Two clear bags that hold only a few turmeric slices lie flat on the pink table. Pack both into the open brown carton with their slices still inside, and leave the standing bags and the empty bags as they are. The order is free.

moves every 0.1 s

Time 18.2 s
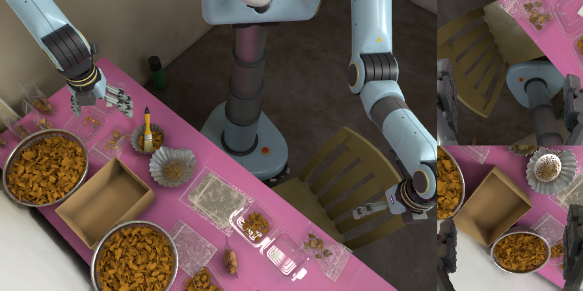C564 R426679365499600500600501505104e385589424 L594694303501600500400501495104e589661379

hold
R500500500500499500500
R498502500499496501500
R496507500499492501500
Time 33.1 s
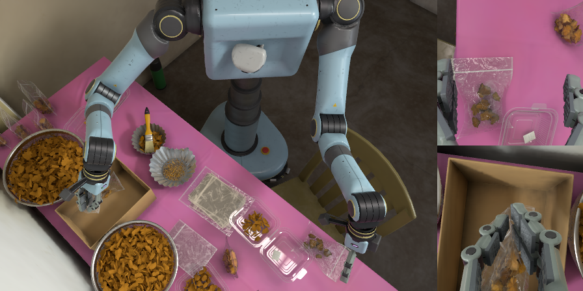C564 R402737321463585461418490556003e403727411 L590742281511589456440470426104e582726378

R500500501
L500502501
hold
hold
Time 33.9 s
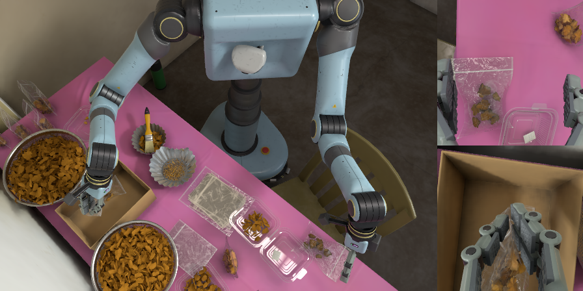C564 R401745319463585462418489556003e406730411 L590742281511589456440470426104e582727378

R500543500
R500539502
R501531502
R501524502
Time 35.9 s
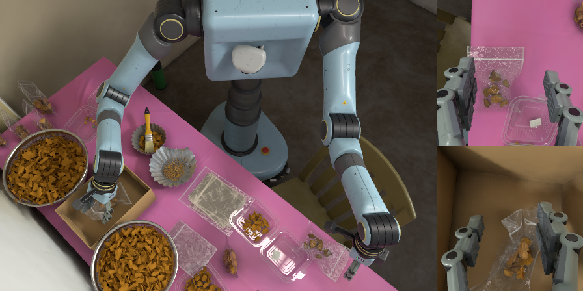C564 R402753319463584462418489556058e409735415 L590738281510598485440494420064e583709367

R502458499 L502521508516500500500
R503456500499500500500 L502538505508500501500
R503456500499500500500 L501544502
R503457502499499500500 L500540502500500500500
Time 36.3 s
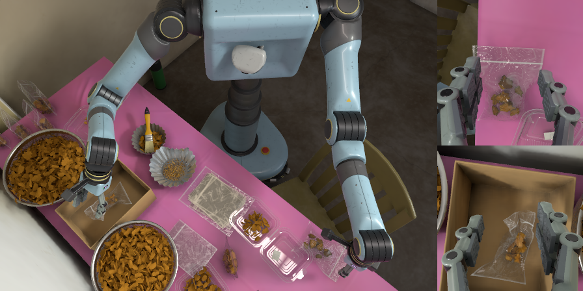C564 R403734320463584460417490556058e405729409 L591754283510599496440503420061e584703365

R503459503498499500500 L500531501
R502467503 L500524501
R501476503 L500518501
R501488502 L500510500
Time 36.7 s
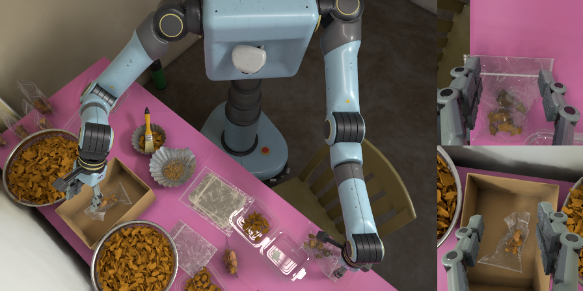C564 R404721321463583458417491555058e402723405 L591764283510599496440503420061e584705365

R500496501
hold
hold
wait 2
L499500501
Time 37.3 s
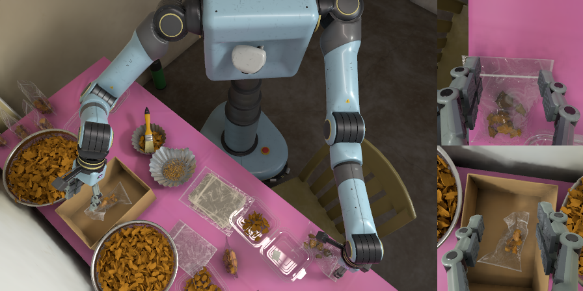C564 R404721321463583458417491555058e402722404 L591764283510599496440503420061e585705365

L499502501
L499504501
L500505501
L500504501500500501500
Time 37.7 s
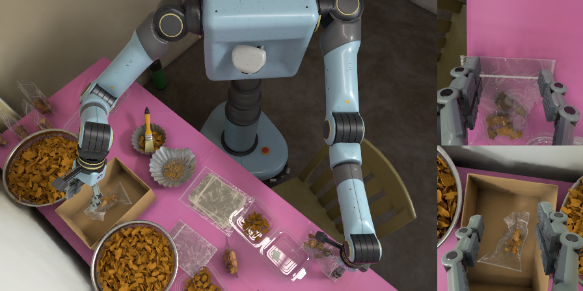C564 R404721321463583458417491555058e402722404 L590766283510599496440503420061e584706366

L500504501
L500504501
L500505501e500505501
L500505501
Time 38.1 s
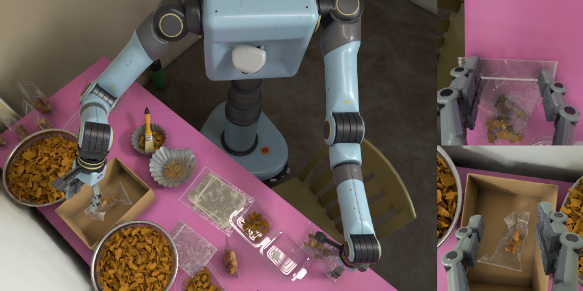C564 R404721321463583458417491555058e402722404 L590768284509599496440502420061e585706366

L500505500
L500500500
hold
hold
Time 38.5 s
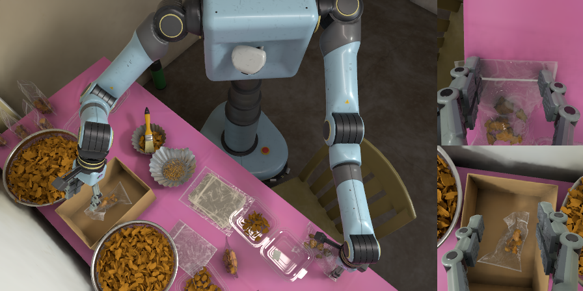C564 R404721321463583458417491555058e402723404 L590768284509599496440502420061e585707366

R500500501
hold
hold
L500501501
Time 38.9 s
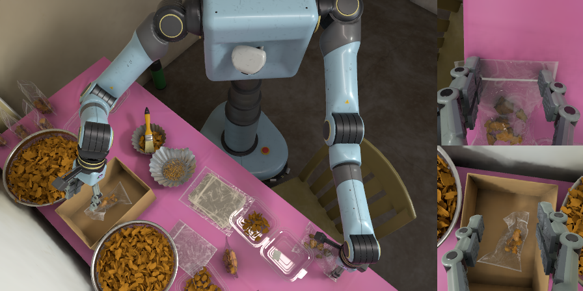C564 R404721321463583458417491555058e402723404 L590768284509599496440502420061e585707366

L500503501500500500490
L500504501500500500490
L500504501500500500490
L500505500500500500490
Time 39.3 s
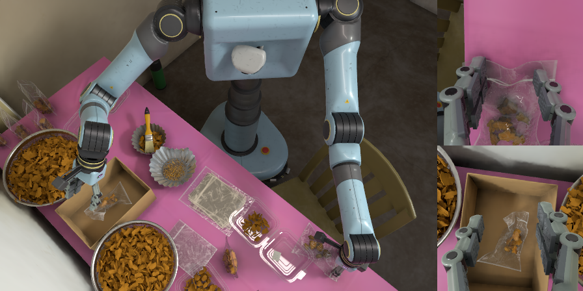C564 R404721321463583458417491555058e402723404 L590768284509599496440502420051e585707366

L500505500500500500490
L500505501500500500490
L500505500500499500490
L500505500500499500490
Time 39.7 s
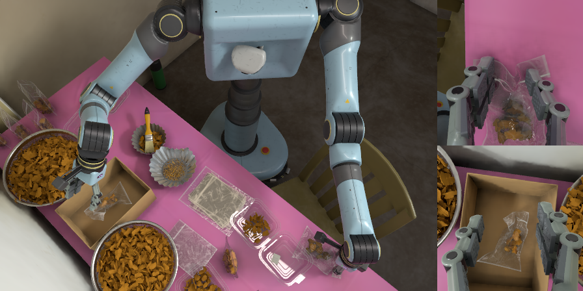C564 R404721321463583458417491555058e402723404 L590768284510599496440503420033e585705365

L500506500499500500490
L500506500499500500490
L500506500499500500490
L500506499499500500490
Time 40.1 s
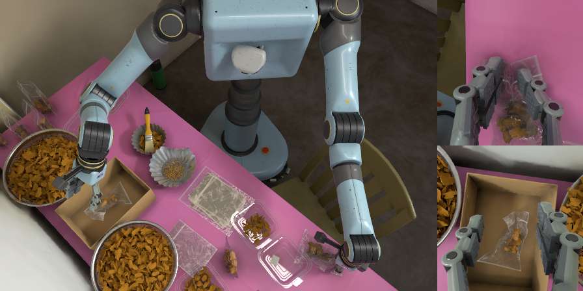C564 R404721321463583458417491555058e402723404 L591768284510599496440503420015e585706365

L500506500500500500492
L500506500500500500494
hold
hold
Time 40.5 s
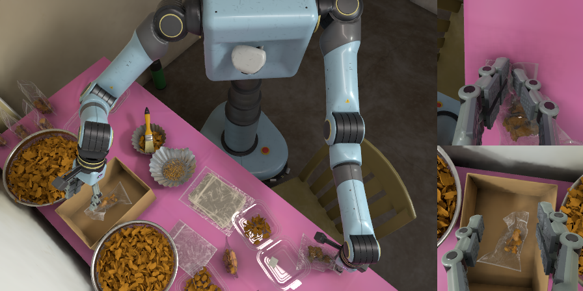C564 R404721321463583458417491555058e402723404 L590768283510599496440502420003e585706365

hold
L500505501
hold
hold
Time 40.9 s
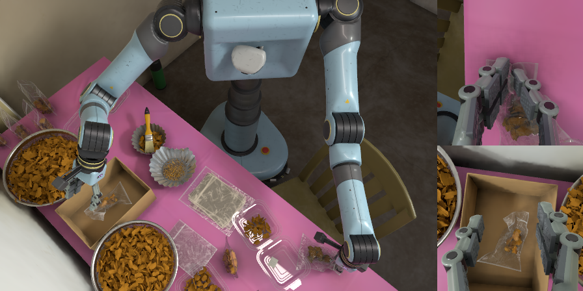C564 R404721321463583458417491555058e402723404 L590768283510599496440502420003e585706365

hold
R506501497499501496540 L505503504502501497500
R513503494498501492540 L511500508505503495500
R519503491497501487540 L516496512507504493500
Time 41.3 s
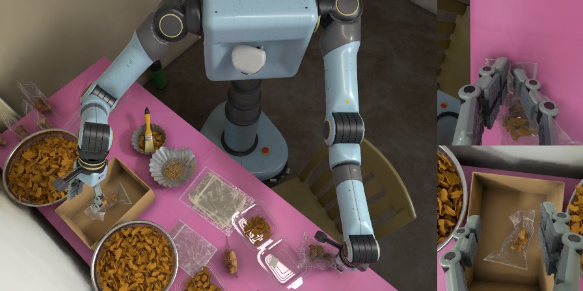C564 R406722320467584457417496556068e403723404 L592768285513599499439507421003e585705365

R523502491496502484536 L520492514509504491500
R525502492496503483500 L522485515511504489500
R525502492497503482500 L523478516511505489500
R526500492498503482500 L521467514508504491500
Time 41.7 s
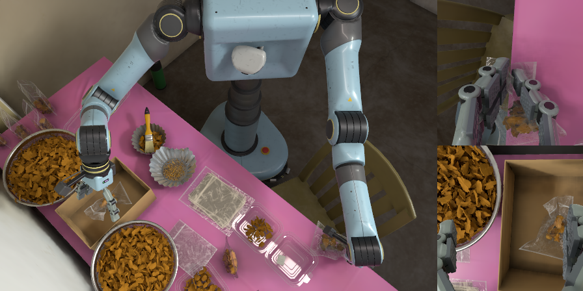C564 R417723316487587453422520559104e404723402 L602762291528595511436527428003e585702364

R526498493498503482500 L518457510504502494500
R526497494498503482500 L514449502499502497500
R525496495499503482500 L510448495495503498500
R525495496500503482500 L503448487493506500500
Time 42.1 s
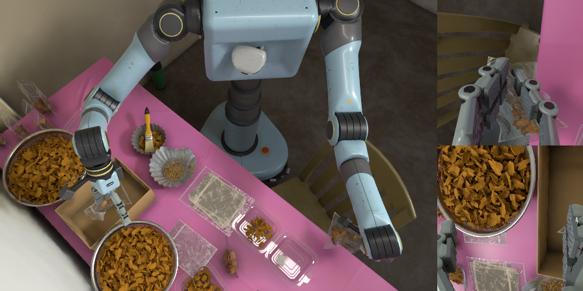C564 R428722312508587451433541562104e405723400 L608742292534594509435530430003e586704365

R525494496501503482500 L495453481492510503500
R524493497502503482500 L481468480493516509500
R524491498502503482500 L468485482495522513500
R524490498502503483500 L461495485496525515500
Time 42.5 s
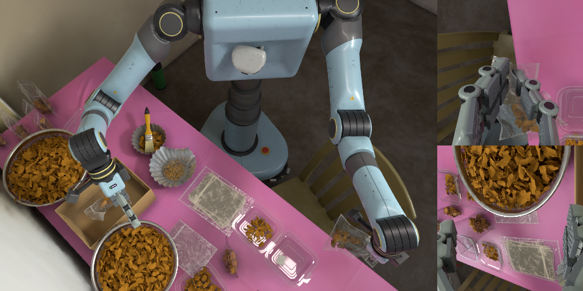C564 R439719311529583452449556566104e406723398 L600728284522597494418515445003e586699363

R524490499503503483500 L459499488496525515500
R523488499503503482500 L457501491495525515500
R521487500504503483500 L456501493495525516500
R520486501505503483500 L455498494494524516500
